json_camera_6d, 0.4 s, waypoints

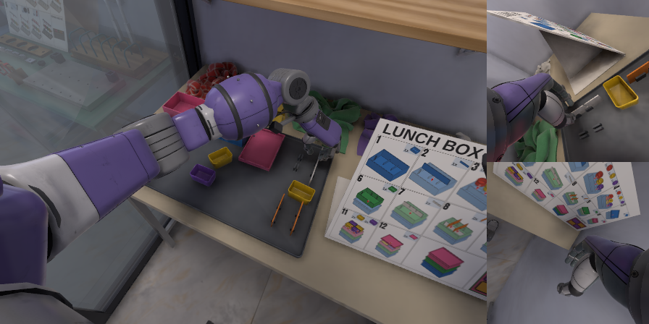R 327 174 226, -9 100 -4, 68 9 73, 46, tips 15 16 124, 21 78 125, 4 78 125, -12 79 122. L 196 -26 621, 7 44 89, -93 -30 22, 15, tips 15 -32 123, 24 -63 125, 6 -63 125, -10 -40 65. Base. Head 24 54. Camera 567, 0 -59 -81
{"right": {"position": [0.327, 0.174, 0.226], "rotation": [-0.727, -0.039, 0.686, 0.681, 0.088, 0.727], "gripper": 0.046, "thumb": [0.015, 0.016, 0.124], "index": [0.021, 0.078, 0.125], "middle": [0.004, 0.078, 0.125], "ring": [-0.012, 0.079, 0.122]}, "left": {"position": [0.196, -0.026, 0.621], "rotation": [-0.367, 0.844, -0.391, -0.928, -0.302, 0.219], "gripper": 0.015, "thumb": [0.015, -0.032, 0.123], "index": [0.024, -0.063, 0.125], "middle": [0.006, -0.063, 0.125], "ring": [-0.010, -0.040, 0.065]}, "base": [0.000, 0.000, 0.000], "head": [0.419, 0.943]}

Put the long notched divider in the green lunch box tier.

{"right": {"position": [0.327, 0.174, 0.226], "rotation": [-0.727, -0.039, 0.686, 0.681, 0.088, 0.727], "gripper": 0.046, "thumb": [0.015, 0.017, 0.124], "index": [0.021, 0.078, 0.125], "middle": [0.004, 0.078, 0.125], "ring": [-0.012, 0.079, 0.122]}, "left": {"position": [0.207, -0.011, 0.629], "rotation": [-0.433, 0.824, -0.365, -0.897, -0.355, 0.261], "gripper": 0.018, "thumb": [0.015, -0.030, 0.124], "index": [0.024, -0.063, 0.125], "middle": [0.006, -0.063, 0.125], "ring": [-0.010, -0.040, 0.066]}, "base": [0.000, 0.000, 0.000], "head": [0.419, 0.942]}
